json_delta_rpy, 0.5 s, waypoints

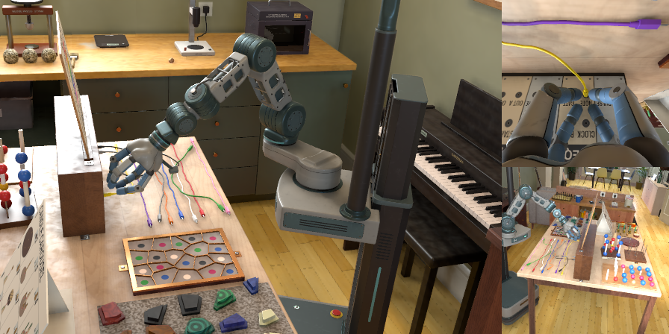R 610 273 93, 62 31 -72, 13 86 49, 23, tips 0 -22 157, 22 0 157, 0 20 157, -20 0 157. Base. Camera 37 1670 925, 12 -88 -45, -98 -17 7

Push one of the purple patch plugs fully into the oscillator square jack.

{"arm": {"position": {"x": -45.6, "y": -13.2, "z": 32.1}, "rotation": {"roll": -1.0, "pitch": 2.2, "yaw": 13.6}, "thumb": {"thumb_x": 0.0, "thumb_y": 0.8, "thumb_z": 1.0}, "index": {"index_x": -1.0, "index_y": 0.0, "index_z": 1.0}, "middle": {"middle_x": 0.0, "middle_y": 0.2, "middle_z": -0.2}, "ring": {"ring_x": -0.2, "ring_y": 0.0, "ring_z": -0.3}}, "base": {"forward": -0.1, "left": 0.0, "turn_left": 0.0}}
